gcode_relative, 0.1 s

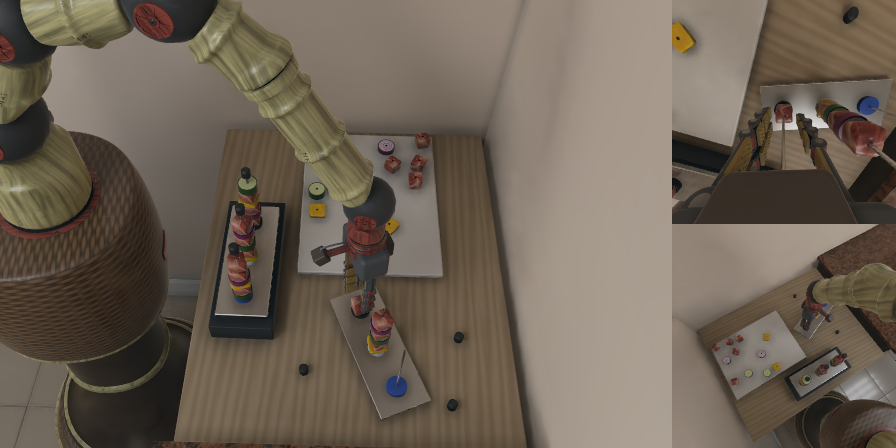R 580 -181 82, 0 0 -100, 23 -97 0, 40. Base. Camera 439 -770 1138, 9 58 -81, 99 -13 1

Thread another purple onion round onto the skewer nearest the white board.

G91 G1 X0.1 Y0.2 Z23.2
